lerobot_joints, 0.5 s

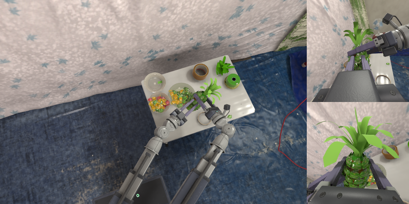R joints 55 56 56 79 -66 135, 576 -542 234, 96 19 -18, 3 -77 -64, 68. L joints -49 94 100 66 -18 -80, 542 -491 248, 42 -90 -12, -90 -39 -22, 21. Torso joints 288. Camera 209 -150 1457, 32 -11 -94, -32 -95 0
{"right_j1.pos": 54.6, "right_j2.pos": 55.7, "right_j3.pos": 55.7, "right_j4.pos": 78.7, "right_j5.pos": -66.3, "right_j6.pos": 135.2, "right_grip.pos": 86, "left_j1.pos": -48.7, "left_j2.pos": 93.8, "left_j3.pos": 99.6, "left_j4.pos": 66.4, "left_j5.pos": -17.7, "left_j6.pos": -80.0, "left_grip.pos": 26, "t1.pos": 288.1}

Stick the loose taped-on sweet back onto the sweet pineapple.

{"right_j1.pos": 54.6, "right_j2.pos": 55.7, "right_j3.pos": 55.7, "right_j4.pos": 78.7, "right_j5.pos": -66.4, "right_j6.pos": 135.6, "right_grip.pos": 36, "left_j1.pos": -48.7, "left_j2.pos": 94.2, "left_j3.pos": 100.0, "left_j4.pos": 66.1, "left_j5.pos": -17.9, "left_j6.pos": -79.3, "left_grip.pos": 44, "t1.pos": 288.1}
